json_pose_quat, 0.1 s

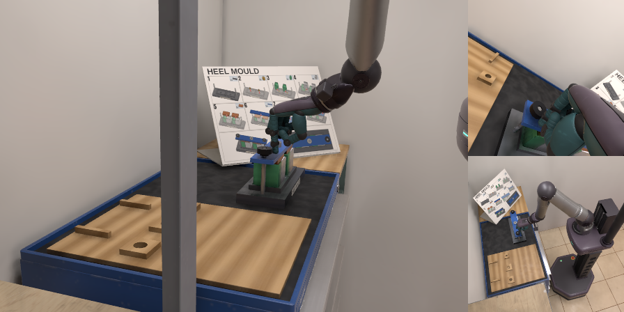R 485 -180 129, 25 -5 -97, 95 -16 26, 0, tips 21 44 80, 17 48 124, 6 43 75, -10 40 66, -22 39 60. Base. Camera 251 763 357, 32 -91 -25, -94 -34 3
{"arm": {"position": [0.485, -0.180, 0.129], "rotation": [0.101, 0.758, 0.640, 0.082], "gripper": 0.000, "thumb": [0.021, 0.044, 0.080], "index": [0.017, 0.048, 0.124], "middle": [0.006, 0.043, 0.075], "ring": [-0.010, 0.040, 0.066], "little": [-0.022, 0.039, 0.060]}, "base": [0.000, 0.000, 0.000]}

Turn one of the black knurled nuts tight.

{"arm": {"position": [0.505, -0.151, 0.129], "rotation": [0.099, 0.750, 0.648, 0.085], "index": [0.017, 0.046, 0.124], "middle": [0.006, 0.044, 0.075], "ring": [-0.010, 0.040, 0.067]}, "base": [0.000, 0.001, 0.004]}
